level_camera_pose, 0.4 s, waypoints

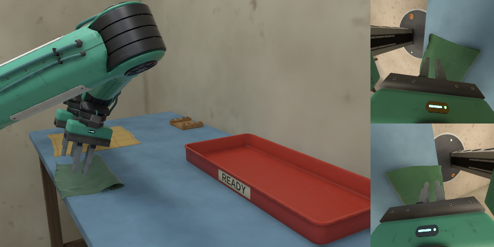R -285 340 895, -28 95 -15, -84 -32 -43, 16. L -359 340 1037, -28 95 -14, 84 31 44, 16. Base. Camera 397, -1 25 97, 100 3 0
R429585474472595485416468457016 L410585509472595486584531544016 B500500500

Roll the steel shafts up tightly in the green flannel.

R437588483494600497411493454016 L421588510495600498588505546016
